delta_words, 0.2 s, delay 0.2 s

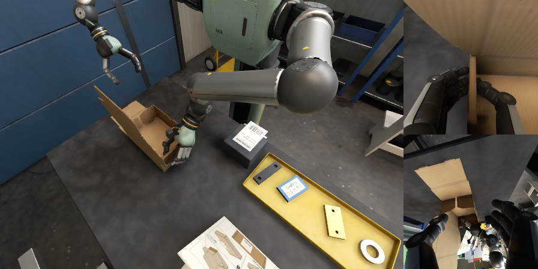R -331 461 633, 41 82 -39, 77 -8 63, 83, tips 0 -54 145, 23 47 147, 0 48 147, -23 47 147. L -146 589 301, -53 66 -53, -71 1 71, 6, tips 0 13 144, 23 -11 146, 0 -10 145, -23 -10 146. Base. Camera 632, -4 82 57, 100 5 0

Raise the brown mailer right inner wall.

R left 6 down 13 near 6 tipnear 7 ccw 40 tipleft 23 close 4t500505500i500501500m500500499r500501500 L right 2 down 14 near 1 tipnear 1 close 6t500494497i500502499m500502499r500502499 B500500500
